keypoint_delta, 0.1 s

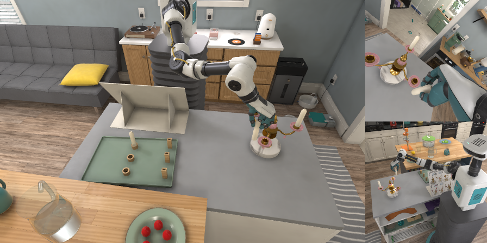R 275 555 580, -2 100 -3, 98 1 -18, 13, tips 14 30 124, 24 56 125, 6 58 125, -10 43 56, -22 42 51. Base. Camera 798, -2 68 74, 100 3 0

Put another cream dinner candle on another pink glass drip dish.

R541488502509500495483500496t501514496i499492497m500496498r500500500l500500500 B500500500
